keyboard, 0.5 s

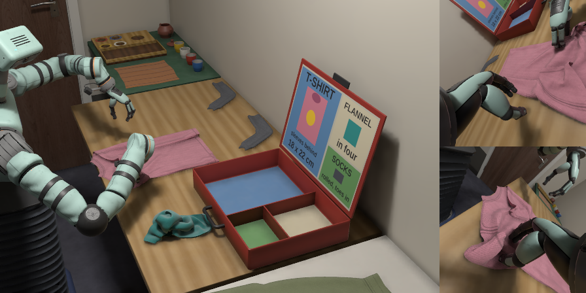R -306 1083 1639, -1 100 4, -28 -4 96, 36, tips 13 15 104, 17 63 105, 3 64 105. L -378 979 1870, -8 100 1, -99 -8 13, 34, tips 13 -16 105, 18 -63 105, 3 -63 105. Base. Camera 1882, -1 51 86, 100 2 0

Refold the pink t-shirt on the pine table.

R> f1 x10 thumb 0 5 0 index 0 -5 0 middle 0 -5 0 L> x1
